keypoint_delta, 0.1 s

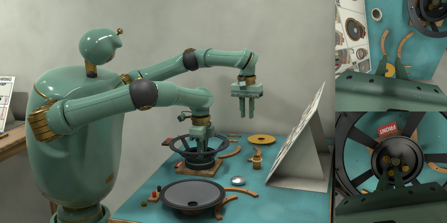R 88 557 1380, -1 100 0, 43 1 90, 15. L 274 450 1502, 0 100 0, -84 0 54, 22. Base. Camera 616, -2 27 96, 100 7 0

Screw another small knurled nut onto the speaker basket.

R502501501503501521504500481 L501501500 B500500500
